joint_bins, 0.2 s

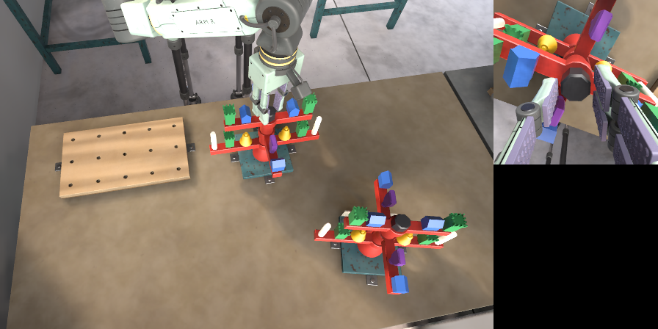R joints 36 111 -67 86 111 -113 -148, 709 95 202, 0 0 -100, 46 -89 0, 34. Torso joints 584. Camera 1126 -23 776, -45 8 -89, 13 99 2

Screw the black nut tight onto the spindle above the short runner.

129 126 127 131 126 129 129 71 128
